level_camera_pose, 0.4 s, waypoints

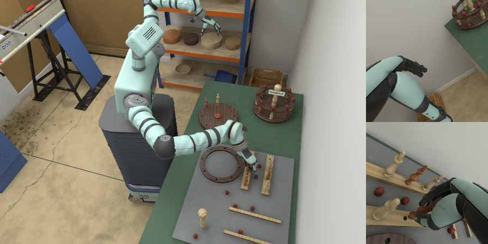R 206 1050 642, 0 100 -1, 63 0 -78, 13, tips 13 28 104, 20 53 105, 6 53 105. L 92 867 1437, 0 100 0, -99 0 10, 81, tips 13 10 103, 18 -89 104, 3 -90 105. Base. Camera 2014, -6 75 66, 100 8 0
R551762411500600499563500422013t500500500i500500500m500500500 L523717609500600500401500510081t500500500i500500500m500500500 B500500500

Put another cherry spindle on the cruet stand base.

R551749414500600499571500429000t500508498i499498499m500495498
